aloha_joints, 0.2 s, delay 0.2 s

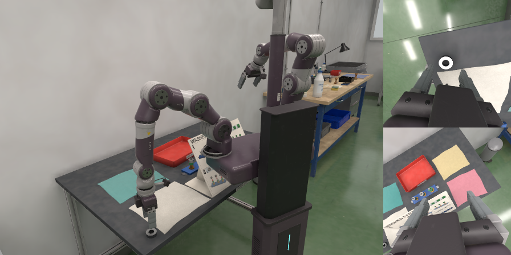R joints 1 -19 -12 134 1 44 -1, 348 -189 468, 54 0 -84, 0 -100 -1, 94. L joints 96 41 16 115 -1 8 -5, 25 515 71, 0 0 -100, 100 0 0, 63. Torso joints 806. Base. Camera -831 721 761, 85 -40 -34, -44 -90 -4
[1.674, 0.708, 0.286, 2.002, -0.025, 0.147, -0.082, 0.67, 0.009, -0.329, -0.206, 2.335, 0.014, 0.774, -0.014, 1.00, 0.806, 0.000, 0.000, 0.000]

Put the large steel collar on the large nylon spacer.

[1.677, 0.718, 0.290, 1.996, -0.026, 0.140, -0.084, 0.67, 0.010, -0.329, -0.206, 2.335, 0.013, 0.775, -0.014, 1.00, 0.806, 0.000, 0.000, 0.000]
